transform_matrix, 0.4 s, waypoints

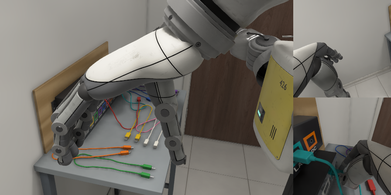R 620 -464 51, 55 -14 -82, -20 -98 3, 1, tips 17 39 133, 17 64 135, 7 48 68, -11 47 60. L 461 404 397, 0 0 -100, -100 0 0, 104, tips 9 10 133, 25 -112 135, 6 -113 135, -11 -113 131. Base. Camera 423 643 585, 6 -89 -46, -100 -9 4
right matrix: 0.811 -0.199 0.550 0.620 -0.148 -0.980 -0.136 -0.464 0.566 0.029 -0.824 0.051; gripper: 0.001; thumb: 0.017 0.039 0.133; index: 0.017 0.064 0.135; middle: 0.007 0.048 0.068; ring: -0.011 0.047 0.060
left matrix: 0.000 -1.000 0.000 0.461 -1.000 0.000 0.000 0.404 0.000 0.000 -1.000 0.397; gripper: 0.104; thumb: 0.009 0.010 0.133; index: 0.025 -0.112 0.135; middle: 0.006 -0.113 0.135; ring: -0.011 -0.113 0.131
base: 0.000 0.000 0.000

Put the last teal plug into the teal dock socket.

right matrix: 0.812 -0.199 0.549 0.616 -0.148 -0.980 -0.136 -0.463 0.565 0.029 -0.825 0.050; gripper: 0.000; thumb: 0.023 0.076 0.114; index: 0.025 0.025 0.114
left matrix: 0.000 -1.000 -0.002 0.464 -1.000 0.000 0.000 0.403 0.000 0.002 -1.000 0.396
